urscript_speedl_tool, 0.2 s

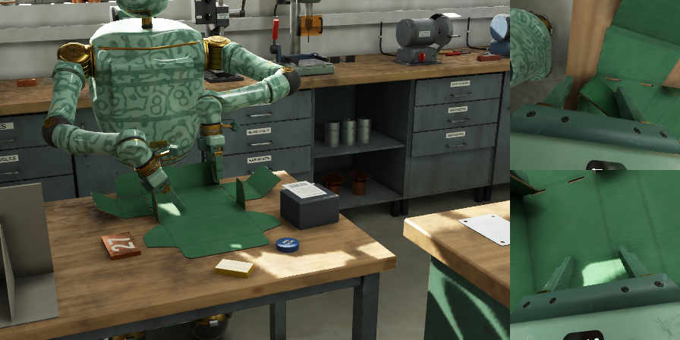R -230 626 1599, 51 84 19, 34 0 -94, 80. L -132 604 1776, 6 99 -12, 35 -13 -93, 77. Base. Camera 644, 0 32 95, 100 2 0

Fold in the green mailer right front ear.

speedl(in_tool([0.000, 0.000, 0.000, 0.00, 0.00, 0.00]), a=5) # right
rq_move(70) # right
speedl(in_tool([-0.094, -0.003, -0.013, 0.00, 0.01, 0.00]), a=5) # left
rq_move(80) # left
set_base([0.000, 0.000, 0.00])
